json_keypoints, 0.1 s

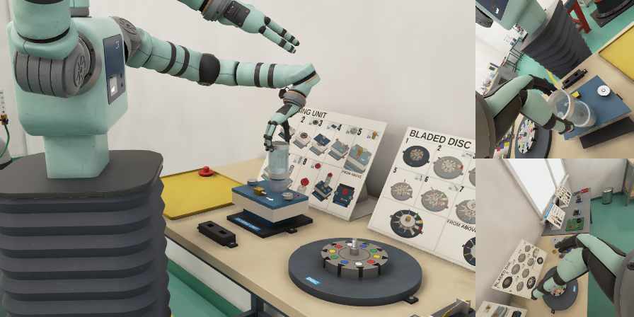R 405 -145 546, 61 66 -43, 57 -75 -33, 81, tips 13 -10 103, 18 89 104, 3 90 105. L 444 290 220, 0 0 -100, 69 72 0, 64, tips 13 -1 104, 20 -77 105, 5 -77 105. Base. Camera 325 -1212 610, 0 96 -27, 100 -1 -2
{"right": {"points": [331.0, -224.3, 598.1, 375.8, -107.4, 562.8, 433.6, -182.8, 529.7], "thumb": [12.6, -10.3, 103.3], "index": [17.8, 89.0, 104.3], "middle": [3.4, 89.6, 105.3]}, "left": {"points": [444.0, 289.9, 340.2, 473.5, 319.7, 220.2, 415.4, 259.6, 220.1], "thumb": [12.9, -1.1, 104.4], "index": [20.2, -77.2, 105.1], "middle": [5.2, -77.3, 105.2]}, "base": [0.0, 0.0, 0.000]}

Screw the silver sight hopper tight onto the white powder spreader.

{"right": {"points": [331.7, -224.6, 597.8, 376.5, -107.7, 562.4, 434.3, -183.1, 529.4]}, "left": {"points": [444.6, 290.0, 339.5, 466.3, 325.6, 219.5, 423.3, 254.1, 219.5], "thumb": [13.3, -1.3, 104.4], "index": [20.1, -77.8, 105.1], "middle": [5.1, -77.9, 105.2]}, "base": [0.1, 0.1, 0.000]}
